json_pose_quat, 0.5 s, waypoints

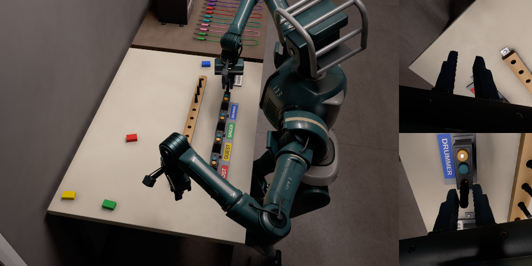R 300 -163 991, -1 0 -100, 99 16 -1, 20. L 382 409 1055, 1 0 -100, 58 -82 1, 23. Base. Camera 217 989 1995, 11 -65 -75, -98 -18 1
{"right": {"position": [0.300, -0.163, 0.991], "rotation": [0.003, -0.649, -0.761, 0.005], "gripper": 0.020}, "left": {"position": [0.382, 0.409, 1.055], "rotation": [0.003, 0.953, 0.303, 0.006], "gripper": 0.023}, "base": [0.000, 0.000, 0.000]}

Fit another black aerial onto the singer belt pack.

{"right": {"position": [0.304, -0.167, 1.026], "rotation": [0.003, -0.612, -0.791, 0.005]}}
